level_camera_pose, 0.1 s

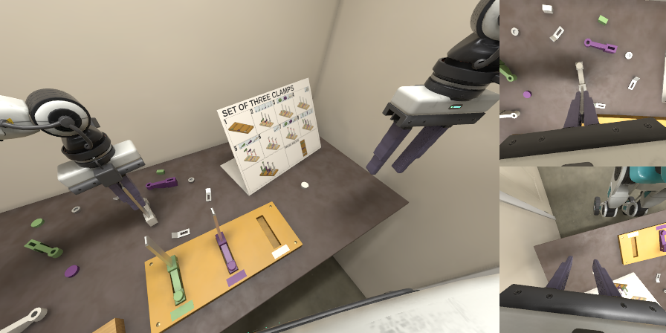R 301 272 264, 0 100 0, -100 0 -7, 50. L -297 395 249, 0 100 0, 77 0 63, 6. Base. Camera 1340, 0 72 70, 100 0 0
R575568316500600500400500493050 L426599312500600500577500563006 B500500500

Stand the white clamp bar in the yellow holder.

L430595312499600500588500547000
